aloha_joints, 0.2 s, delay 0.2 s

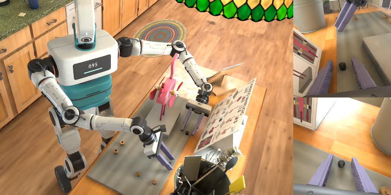R joints 74 -6 -59 47 -124 61 0, 689 117 34, 46 45 -77, 70 -71 0, 47. L joints 81 69 -98 74 -19 52 -91, 576 319 33, 44 -78 -45, -87 -49 1, 48. Torso joints 346. Base. Camera 1256 -513 1148, -59 47 -66, 55 83 9
[1.405, 1.212, -1.710, 1.298, -0.339, 0.912, -1.594, 0.37, 1.293, -0.096, -1.025, 0.818, -2.172, 1.072, -0.002, 0.37, 0.346, 0.000, 0.000, 0.000]

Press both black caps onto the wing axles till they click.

[1.399, 1.210, -1.708, 1.295, -0.336, 0.910, -1.600, 0.37, 1.283, -0.099, -1.013, 0.819, -2.185, 1.073, -0.006, 0.37, 0.345, 0.000, 0.000, 0.000]
